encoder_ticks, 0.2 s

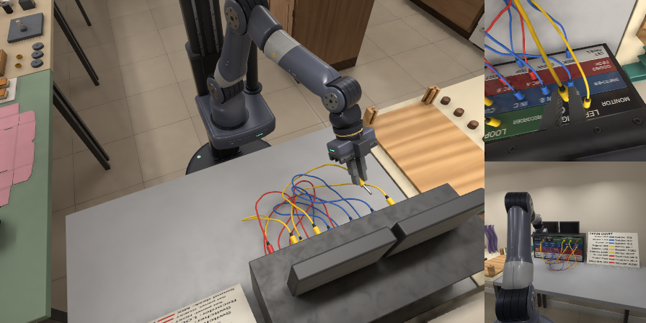R joints -19 29 69 -8 48 15, 640 174 220, 57 8 -82, -14 99 1, 13. Torso joints 387. Base. Camera 927 -212 886, -56 16 -82, 36 93 -6
1833,2375,2827,1957,2599,2214,13,387,0,0,2048

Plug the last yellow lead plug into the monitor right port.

1825,2428,2764,1897,2624,2322,0,387,0,0,2048
